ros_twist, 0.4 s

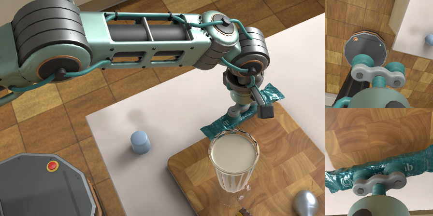R 696 -344 981, 0 0 -100, -99 -17 0, 0. L 455 -59 1164, 0 0 -100, 0 -100 0, 40. Camera 427 -758 1777, 13 53 -84, 91 -41 -11

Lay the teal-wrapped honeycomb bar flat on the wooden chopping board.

right_twist: {linear: {x: -0.020, y: -0.048, z: -0.071}, angular: {x: 0.01, y: 0.01, z: -0.15}}
right_gripper: {position: 0.000}
left_twist: {linear: {x: 0.000, y: 0.000, z: 0.000}, angular: {x: 0.00, y: 0.00, z: 0.00}}
left_gripper: {position: 0.040}
